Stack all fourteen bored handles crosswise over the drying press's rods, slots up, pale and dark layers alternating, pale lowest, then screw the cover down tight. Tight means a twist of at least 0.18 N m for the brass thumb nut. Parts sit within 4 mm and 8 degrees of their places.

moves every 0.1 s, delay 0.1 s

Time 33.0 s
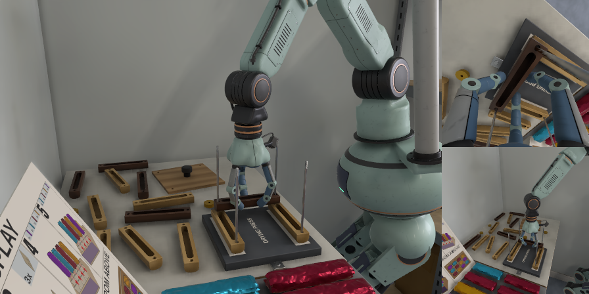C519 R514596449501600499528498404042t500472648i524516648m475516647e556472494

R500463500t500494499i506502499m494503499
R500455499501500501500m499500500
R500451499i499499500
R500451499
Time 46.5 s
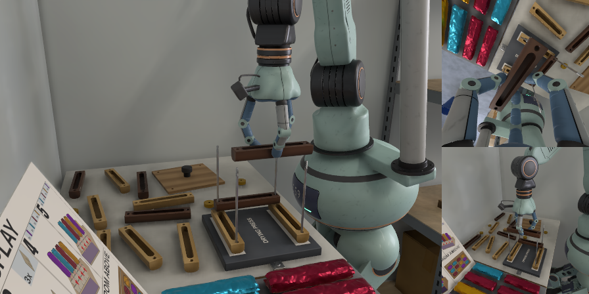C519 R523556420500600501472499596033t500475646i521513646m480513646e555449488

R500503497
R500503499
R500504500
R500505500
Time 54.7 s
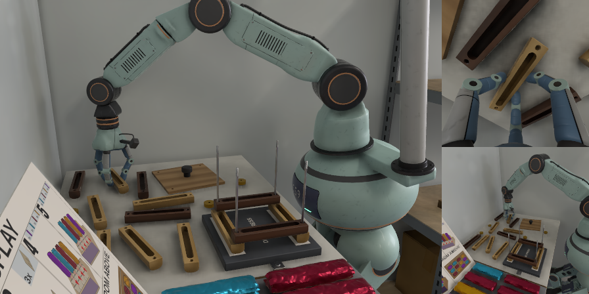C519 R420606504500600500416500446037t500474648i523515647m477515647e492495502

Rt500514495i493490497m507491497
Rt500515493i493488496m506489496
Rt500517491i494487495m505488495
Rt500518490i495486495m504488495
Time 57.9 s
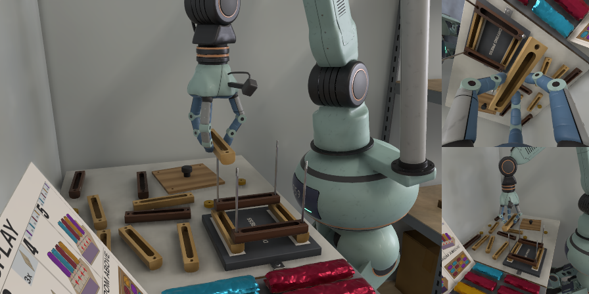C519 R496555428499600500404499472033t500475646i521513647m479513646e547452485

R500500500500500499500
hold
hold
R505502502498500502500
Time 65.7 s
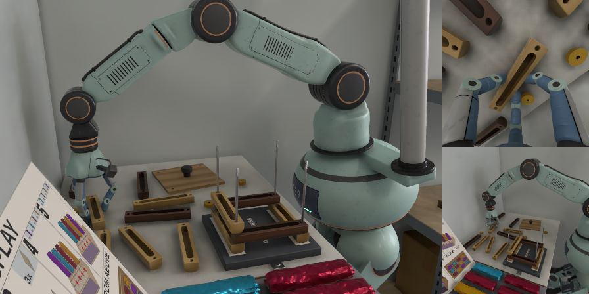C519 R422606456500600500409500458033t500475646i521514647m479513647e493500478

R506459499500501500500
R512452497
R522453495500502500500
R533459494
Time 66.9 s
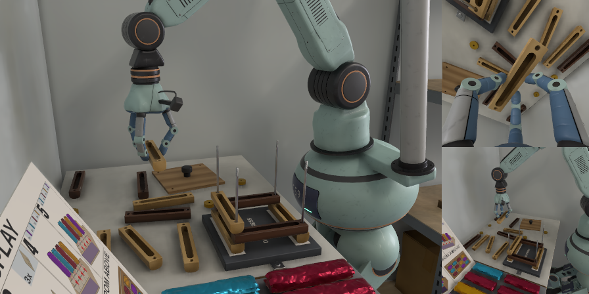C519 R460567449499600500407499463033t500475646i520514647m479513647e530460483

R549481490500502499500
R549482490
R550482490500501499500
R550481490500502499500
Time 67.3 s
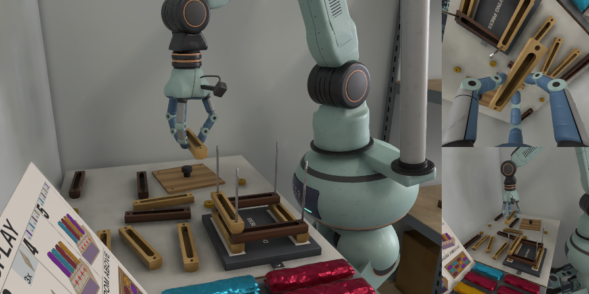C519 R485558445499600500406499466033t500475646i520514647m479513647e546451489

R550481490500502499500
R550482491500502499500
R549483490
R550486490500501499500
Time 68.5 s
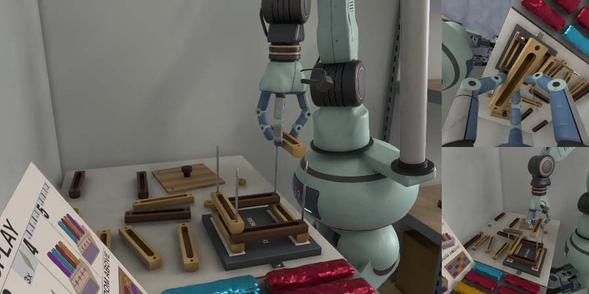C519 R530555437500600500404500472033t500475646i520514647m479513647e563447503

R505502501499500501500
R510503502498499502500
R511503503498499502500
R508502503499499502500
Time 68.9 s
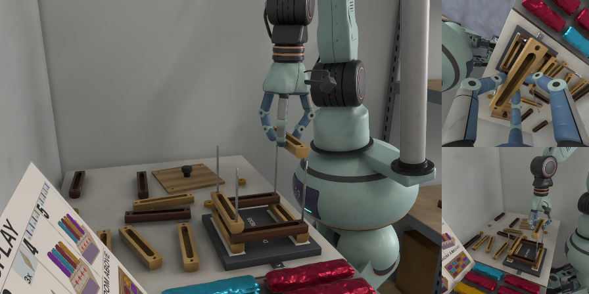C519 R532556438498600499404498471033t500475646i520514647m479513647e564446505

R504503501
R502504500
R501505500
R500505500
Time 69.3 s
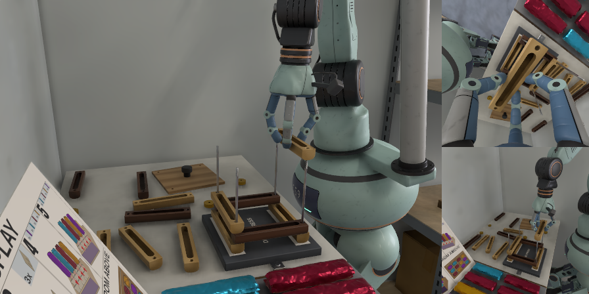C519 R534557438496600498405496470033t500475646i520514647m479513647e564446506

R499506500
R500508500
R500514500
R500522500
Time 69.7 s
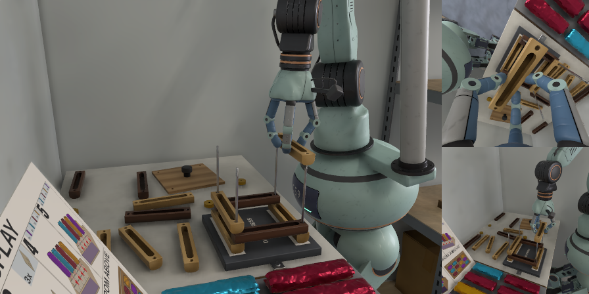C519 R534560438497600498405496470033t500475646i520514647m479513647e564446504

R500532500
R500539500
R500542501
R500542501
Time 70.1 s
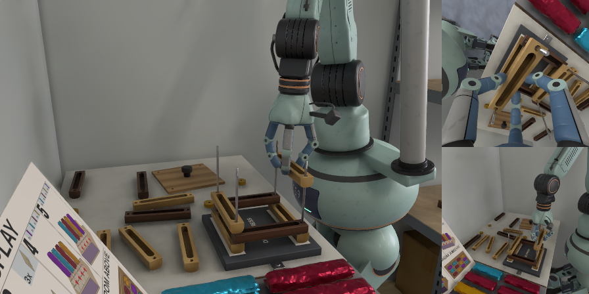C519 R534573438497600498405496470033t500475646i520514647m479513647e558448495

R501535501
R501525501499500500500
R500516501
R500508500t500503500i501498500m499499500
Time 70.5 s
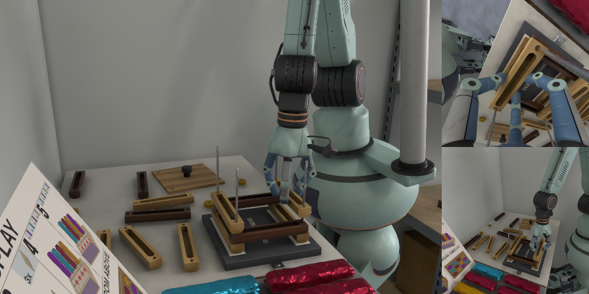C519 R534588438497600498405496470033t500475646i520514647m479513647e551451482

R500503500t500505501i502497500m498498500
Rt500507501i503496500m498497500
Rt500511499i503494499m498495499
Rt500513496i503492499m499494499
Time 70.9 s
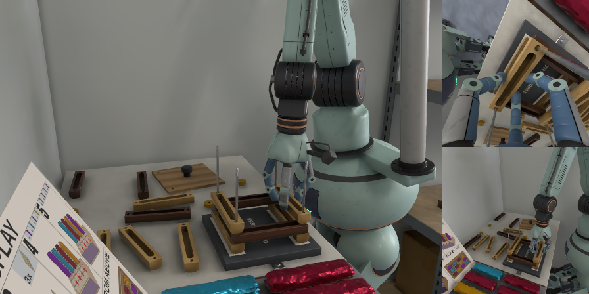C519 R534591438497600497405496470035t500474648i521514647m478514647e550452480

Rt500515493i502490499m499492499
Rt500512494i499496499m501496499
Rt500504499i500497500m500498500
Rt500498501i501501500m499500500
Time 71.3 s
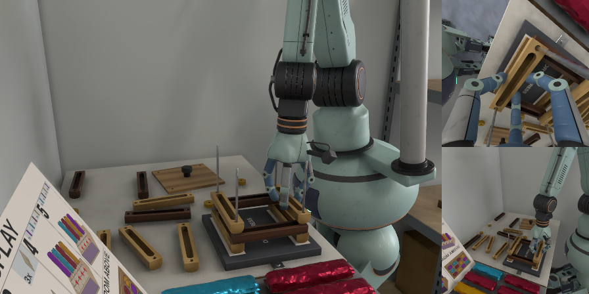C519 R534591438497600497405496470035t500475648i522514647m478514647e550452480

Rt500496501i503501500m497501500
R500498500t500495500i505502500m495502500
R500486500t500486498i513506500m486506500
R500471500t500490498i511504500m490504500
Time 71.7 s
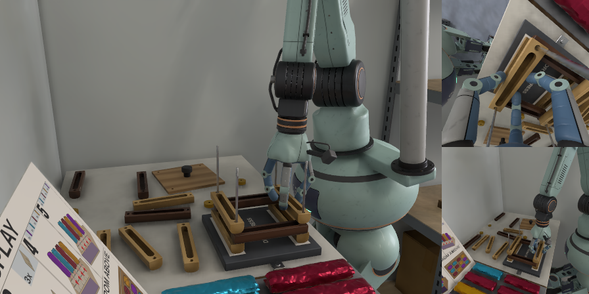C519 R534591438497600497405496470041t500472649i524516647m477516647e550452480

R500457500t500494498i506502500m495501500
R500449500t500501499i500498500
R498445500
R494445501m501499500
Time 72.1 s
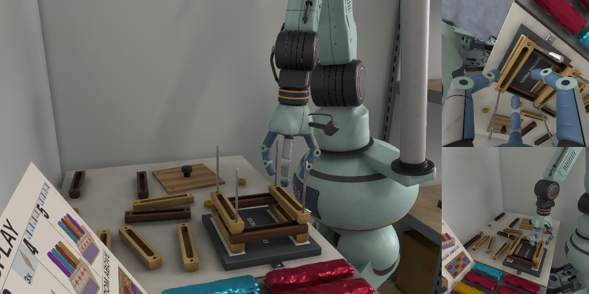C519 R534574438496600497405496470059t500463647i533520647m468519647e559448495

R482453507t500501500
R469464513501501499500
R457481518
R451497521
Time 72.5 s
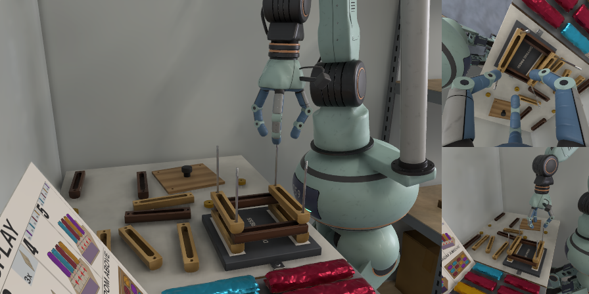C519 R527553441497600497404496471056t500464647i531518647m469518647e567446508

R449508522
R449514522501501500500
R449516522
R449516522
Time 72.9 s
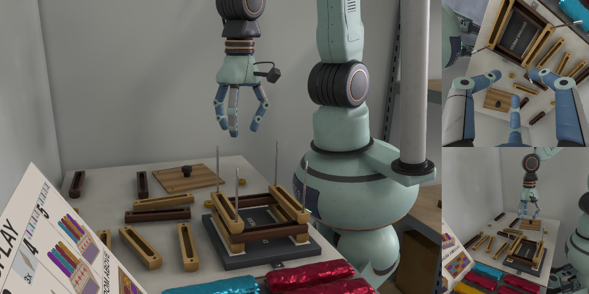C519 R508554449498600497404497471056t500464647i531518647m469518647e563447500

R450517522
R450517522501501501500
R450517522
R449517523
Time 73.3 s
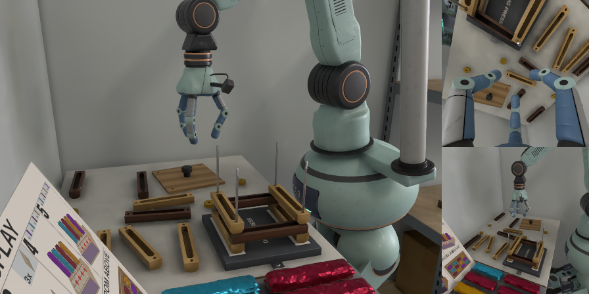C519 R484561459499600498404498472056t500464647i531518647m469518647e549450493

R449517523
R449517523501501500500
R450517522
R449518522
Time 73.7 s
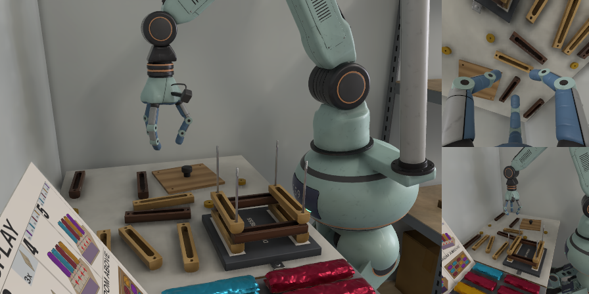C519 R464567467499600498404498473056t500464647i531518647m469518647e532457490

R449517522
R449517522
R450517522501501501500
R450518523
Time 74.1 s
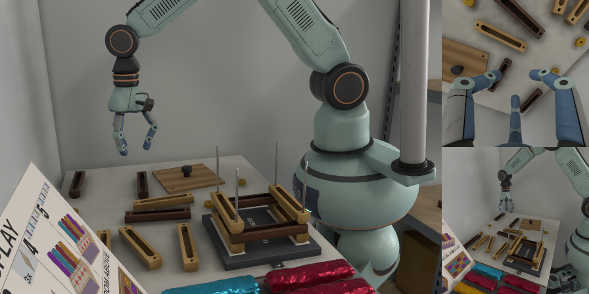C519 R440574478500600499404499473056t500464647i531518647m469518647e514469491

R449518523
R450517522500500500500
R449517522
R450517522501501501500
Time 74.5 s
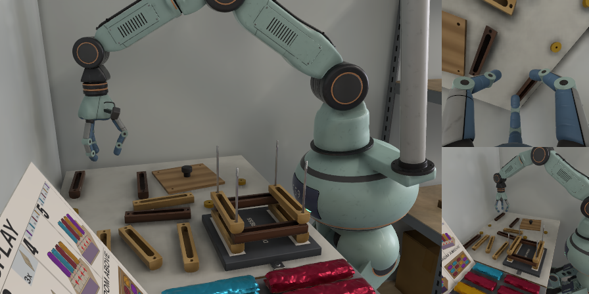C519 R418581487500600499403500474056t500464647i531518647m469518647e498486494

R458517518501501501500
R467517514
R472516512
R482519508
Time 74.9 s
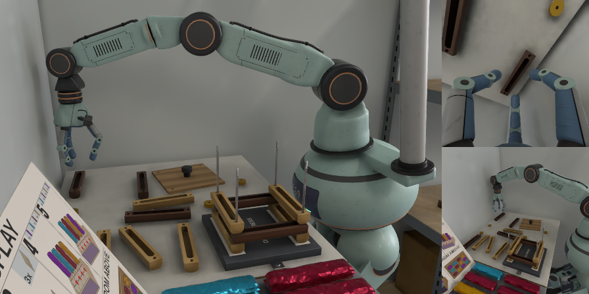C519 R402587494501600500403500475056t500464647i531518647m469518647e485511498

R491522504
R497515501
hold
R500501500500500500500
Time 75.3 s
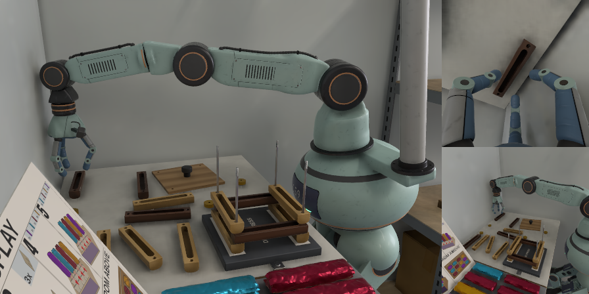C519 R395595497500600500403500475056t500464647i531518647m469518647e482526500

hold
hold
R499505502
R499511504
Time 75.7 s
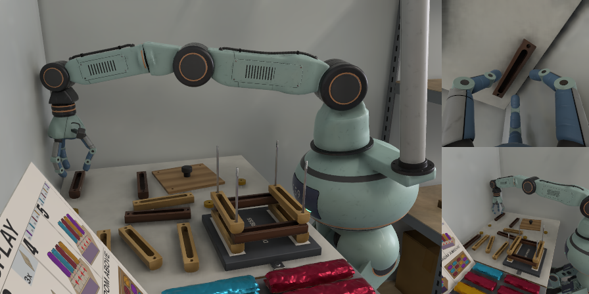C519 R395596497500600500403500475056t500464647i531518647m469518647e482527500

R499515504
R499515501
R500515500
R500514500
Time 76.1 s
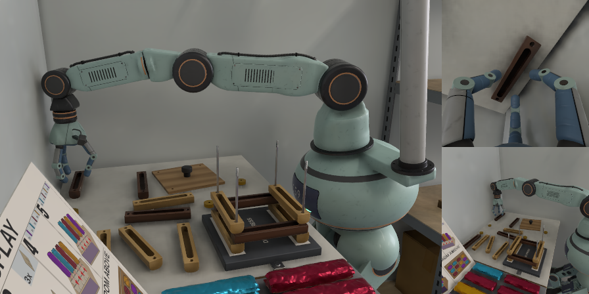C519 R395601498500600500403500475056t500464647i531518647m469518647e481531501

R500510500
R500506500
R500503500
hold
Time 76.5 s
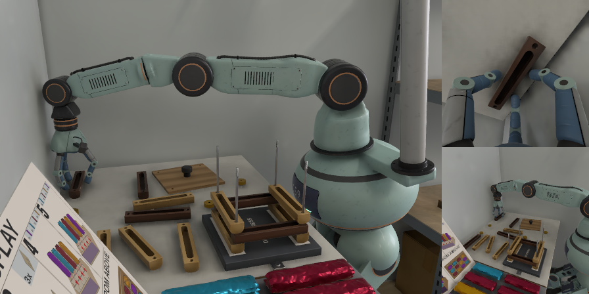C519 R395606498500600500403500475056t500464647i531518647m469518647e481533501

hold
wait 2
Rt500510500i492496500m508495500
Rt500513500i490495500m510494500
Rm509495500
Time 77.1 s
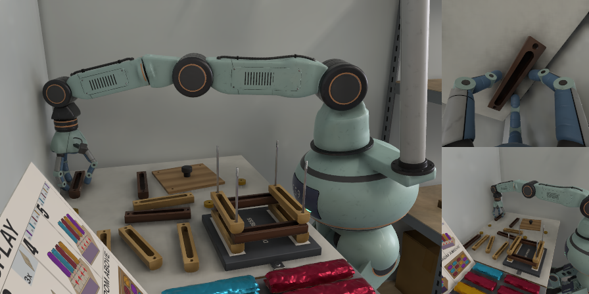C519 R395606498500600500403500475048t500469647i528516647m472516647e481533501

Rt500507500
Rt500509499i495496499m506496499
Rt500512497i494493498m507494498
Rt500514495i493491497m508492497
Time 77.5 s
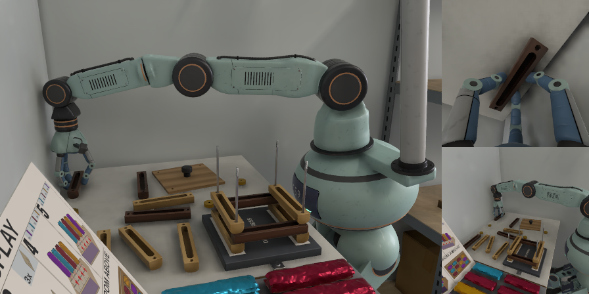C519 R395606498500600500403500475036t500475648i522515647m478515647e481533501

Rt500515493i493489496m507490496
Rt500516491i493487495m506488495
Rt500517490i494486495m504487495
hold
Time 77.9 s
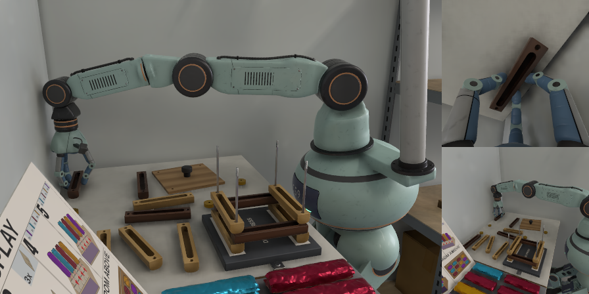C519 R395606498500600500403500475033t500475647i521514647m480514647e481533501

hold
R500487500
R501474499
R509472496500496500500
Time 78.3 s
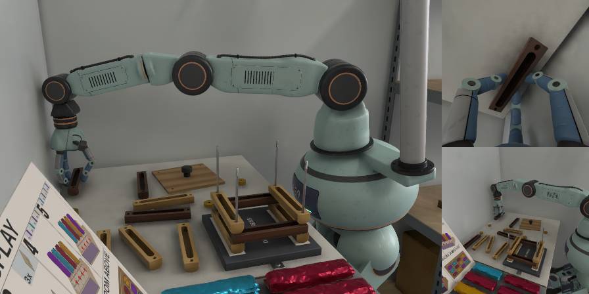C519 R395602498500600500403500475033t500475646i521513646m480513646e481532501

R518477491500491500500
R524479489500489500500
R533480485500487500500
R542482481500484499500
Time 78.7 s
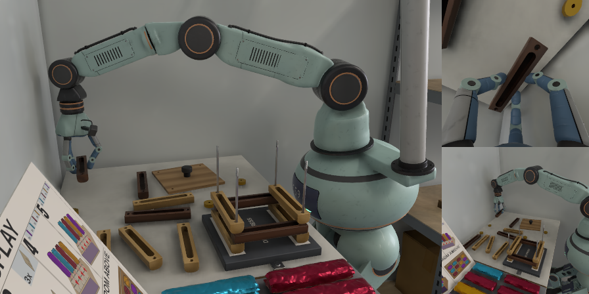C519 R403593494499600500407500462033t500475646i521513646m480513646e486510498

R547482479500483499500
R547483479500483499500
R547483479500483499500
R546484479500483499500
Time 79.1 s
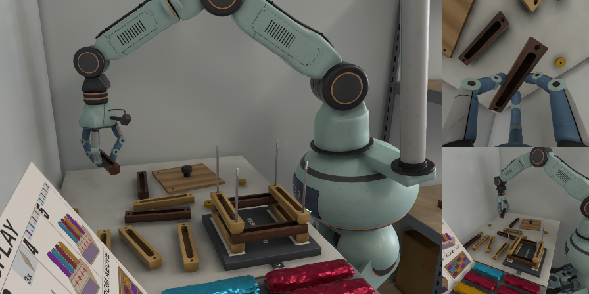C519 R423585485499600500420499440033t500475646i521513646m480513646e499485494

R546483479500483499500
R547482479500483499500
R546483479500483499500
R547483478500483498500
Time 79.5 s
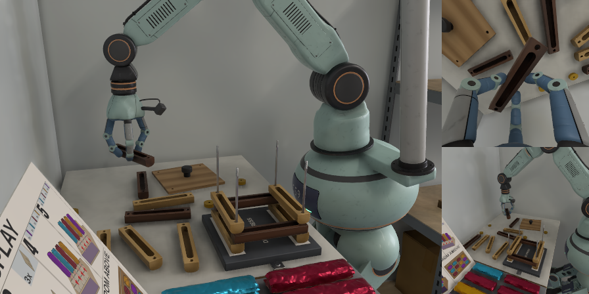C519 R443577477499600500438499422033t500475646i521513646m480513646e514470491

R546483478500483498500
R546483479500483499500
R545483479500483499500
R546482479500483499500
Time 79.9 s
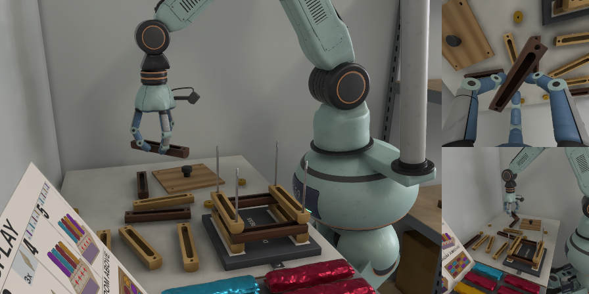C519 R463570468499600500460500408033t500475646i521513646m480513646e529459489

R546482479500483499500
R546483479500483499500
R545483478500483498500
R545483478500483498500
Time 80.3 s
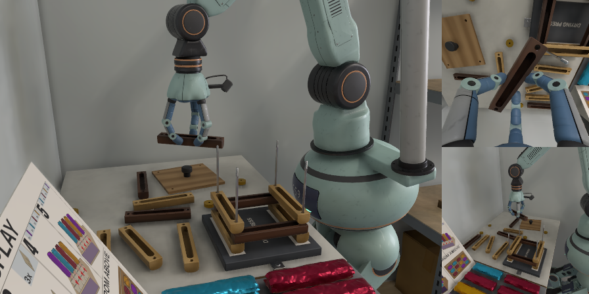C519 R483562459499600501485500401033t500475646i521513646m480513646e546451492

R546483478499483499500
R546482479499483499500
R544483479500483499500
R543486479500483499500
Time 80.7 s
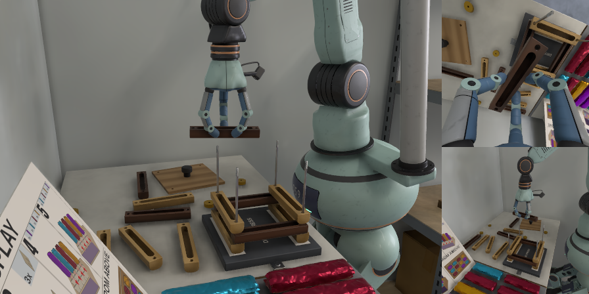C519 R504555450499600500511500401033t500475646i521513646m480513646e559447497

R531497485500487499500
R517507491500492499500
R506508496500496498500
R502503498
